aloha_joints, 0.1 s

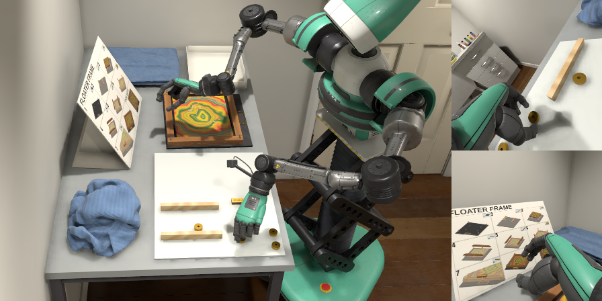R joints 66 76 -81 124 0 -81 147, 546 -362 152, 74 0 -67, 28 -91 31, 34, tips 15 23 124, 24 72 125, 6 72 125, -10 40 66, -21 39 60. L joints 90 44 -104 105 43 -83 110, 534 187 41, 1 -1 -100, -78 -62 0, 23, tips 15 -20 124, 15 -73 125, 6 -43 74, -10 -40 66, -21 -39 60. Torso joints 236. Base. Camera 1194 1163 1300, -40 -67 -63, -88 46 7
[1.577, 0.762, -1.818, 1.831, 0.752, -1.446, 1.917, 0.24, 0.015, -0.020, 0.124, 0.015, -0.073, 0.125, 0.006, -0.043, 0.074, -0.010, -0.040, 0.066, -0.021, -0.039, 0.060, 1.147, 1.322, -1.406, 2.160, 0.002, -1.409, 2.568, 0.35, 0.015, 0.023, 0.124, 0.024, 0.072, 0.125, 0.006, 0.072, 0.125, -0.010, 0.040, 0.066, -0.021, 0.039, 0.060, 0.236, 0.000, 0.000, 0.000]

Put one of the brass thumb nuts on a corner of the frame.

[1.557, 0.755, -1.823, 1.815, 0.734, -1.431, 1.925, 0.23, 0.015, -0.021, 0.124, 0.015, -0.072, 0.125, 0.006, -0.043, 0.074, -0.010, -0.040, 0.066, -0.021, -0.039, 0.059, 1.147, 1.323, -1.406, 2.160, 0.003, -1.408, 2.568, 0.35, 0.015, 0.023, 0.124, 0.024, 0.072, 0.125, 0.006, 0.072, 0.125, -0.010, 0.040, 0.065, -0.021, 0.039, 0.059, 0.236, 0.000, 0.000, 0.000]
